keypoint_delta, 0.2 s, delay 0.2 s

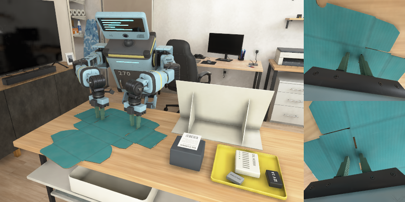R -290 535 1092, -1 100 -2, 81 0 -59, 30. L -84 535 999, 0 100 0, 81 0 -58, 30. Base. Camera 1350, 0 37 93, 100 -1 0

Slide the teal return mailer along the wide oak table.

R486505522499499500503500506 L491504535503500504499500498 B500500500
